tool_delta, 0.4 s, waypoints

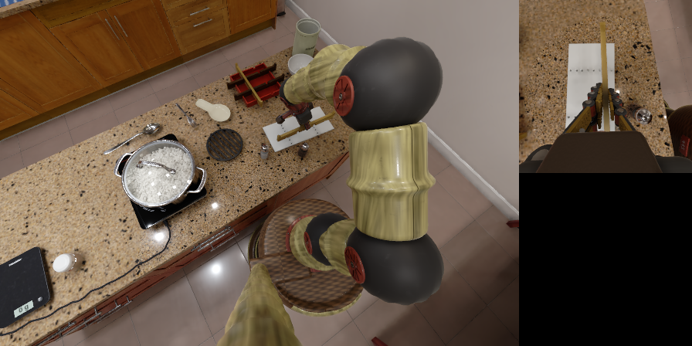R 203 755 515, 36 91 18, 44 0 -90, 10. Base. Camera 853, 0 93 36, 100 0 0

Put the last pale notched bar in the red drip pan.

R501395484521500450490 B500500500
